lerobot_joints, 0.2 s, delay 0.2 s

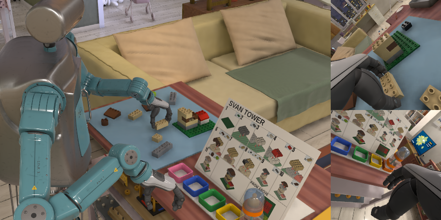R joints -3 60 -1 138 37 -77 42, 385 -321 947, 0 0 -100, 100 0 0, 57, tips 15 10 124, 21 83 125, 4 83 125. L joints 9 37 -22 120 2 -90 66, 425 313 842, 0 0 -100, -82 -57 0, 58, tips 15 -9 124, 21 -82 125, 4 -82 125. Torso joints 338. Base. Camera 308 -1316 1852, 7 86 -50, 100 -8 1
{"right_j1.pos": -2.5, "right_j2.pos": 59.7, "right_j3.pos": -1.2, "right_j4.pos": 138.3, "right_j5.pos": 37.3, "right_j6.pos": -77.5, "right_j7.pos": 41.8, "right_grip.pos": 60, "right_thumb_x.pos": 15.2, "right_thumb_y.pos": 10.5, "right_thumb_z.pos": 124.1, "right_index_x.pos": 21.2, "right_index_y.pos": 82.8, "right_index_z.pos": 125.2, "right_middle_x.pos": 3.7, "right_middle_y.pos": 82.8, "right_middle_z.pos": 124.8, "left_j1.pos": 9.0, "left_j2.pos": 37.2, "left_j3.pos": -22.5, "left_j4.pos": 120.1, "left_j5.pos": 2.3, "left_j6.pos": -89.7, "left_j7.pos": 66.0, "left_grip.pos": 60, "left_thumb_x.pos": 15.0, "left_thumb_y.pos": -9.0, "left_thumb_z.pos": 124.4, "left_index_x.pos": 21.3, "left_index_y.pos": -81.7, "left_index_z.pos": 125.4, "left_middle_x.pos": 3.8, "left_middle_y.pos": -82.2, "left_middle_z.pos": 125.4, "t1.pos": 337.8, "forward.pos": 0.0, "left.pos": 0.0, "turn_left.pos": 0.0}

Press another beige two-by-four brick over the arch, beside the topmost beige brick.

{"right_j1.pos": -2.5, "right_j2.pos": 59.8, "right_j3.pos": -1.1, "right_j4.pos": 138.4, "right_j5.pos": 37.3, "right_j6.pos": -77.5, "right_j7.pos": 41.8, "right_grip.pos": 60, "right_thumb_x.pos": 15.4, "right_thumb_y.pos": 10.0, "right_thumb_z.pos": 124.1, "right_index_x.pos": 21.1, "right_index_y.pos": 82.9, "right_index_z.pos": 125.2, "right_middle_x.pos": 3.7, "right_middle_y.pos": 83.0, "right_middle_z.pos": 124.8, "left_j1.pos": 14.2, "left_j2.pos": 43.8, "left_j3.pos": -19.2, "left_j4.pos": 123.8, "left_j5.pos": 16.3, "left_j6.pos": -87.9, "left_j7.pos": 54.4, "left_grip.pos": 44, "left_thumb_x.pos": 16.0, "left_thumb_y.pos": -32.1, "left_thumb_z.pos": 121.4, "left_index_x.pos": 21.0, "left_index_y.pos": -65.6, "left_index_z.pos": 123.3, "left_middle_x.pos": 3.8, "left_middle_y.pos": -73.1, "left_middle_z.pos": 123.9, "t1.pos": 337.6, "forward.pos": -0.1, "left.pos": 0.1, "turn_left.pos": 0.0}
